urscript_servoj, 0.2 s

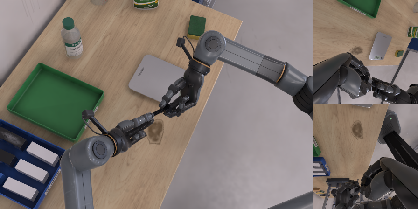R joints 81 22 -58 60 -50 86 -44, 490 203 268, -34 94 -5, -40 -19 -90, 7, tips 17 37 123, 25 61 124, 6 60 124, -14 43 57. L joints -15 84 21 107 -46 69 -79, 471 260 270, 22 -98 1, -23 -4 97, 11, tips 17 -34 123, 25 -64 125, 6 -60 123, -14 -43 56. Torso joints 655. Camera 88 456 1223, 39 -22 -89, -35 -93 8
servoj([1.4172, 0.3784, -1.0053, 1.0388, -0.8786, 1.4962, -0.7630]) # right
rq_move(236) # right
set_thumb([0.017, 0.037, 0.123]) # right
set_index([0.025, 0.061, 0.124]) # right
set_middle([0.006, 0.060, 0.124]) # right
set_ring([-0.014, 0.043, 0.057]) # right
servoj([-0.2651, 1.4745, 0.3706, 1.8650, -0.7956, 1.2009, -1.3853]) # left
rq_move(225) # left
set_thumb([0.017, -0.034, 0.123]) # left
set_index([0.025, -0.064, 0.125]) # left
set_middle([0.006, -0.060, 0.123]) # left
set_ring([-0.014, -0.043, 0.056]) # left
set_torso([0.655])

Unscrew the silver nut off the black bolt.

servoj([1.3902, 0.5297, -0.9849, 1.3384, -1.1278, 1.2242, -0.9127]) # right
rq_move(254) # right
set_thumb([0.020, 0.059, 0.113]) # right
set_index([0.025, 0.048, 0.120]) # right
set_middle([0.006, 0.049, 0.119]) # right
set_ring([-0.013, 0.043, 0.057]) # right
servoj([-0.2279, 1.5801, 0.2828, 1.8117, -0.6705, 1.2604, -1.3141]) # left
rq_move(255) # left
set_thumb([0.020, -0.051, 0.117]) # left
set_index([0.024, -0.051, 0.121]) # left
set_middle([0.006, -0.054, 0.121]) # left
set_ring([-0.013, -0.042, 0.056]) # left
